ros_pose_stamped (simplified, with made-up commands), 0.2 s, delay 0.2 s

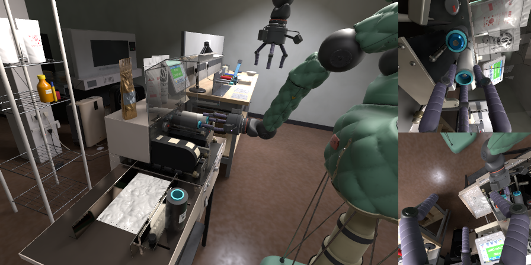R 470 -154 1301, 0 0 -100, 0 100 0, 102. L 672 -19 1079, 100 -4 -5, 6 27 96, 39. Camera 484 745 1394, 24 -87 -43, -95 -31 8
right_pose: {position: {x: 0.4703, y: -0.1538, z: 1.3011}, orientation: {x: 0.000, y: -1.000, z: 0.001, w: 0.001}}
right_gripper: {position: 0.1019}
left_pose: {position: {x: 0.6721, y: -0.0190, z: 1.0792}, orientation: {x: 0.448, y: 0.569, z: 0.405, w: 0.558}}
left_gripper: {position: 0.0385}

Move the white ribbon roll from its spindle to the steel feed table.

right_pose: {position: {x: 0.4707, y: -0.1537, z: 1.3009}, orientation: {x: 0.000, y: -1.000, z: 0.001, w: 0.000}}
right_gripper: {position: 0.1020}
left_pose: {position: {x: 0.5986, y: -0.0196, z: 1.0800}, orientation: {x: 0.431, y: 0.568, z: 0.418, w: 0.563}}
left_gripper: {position: 0.0288}
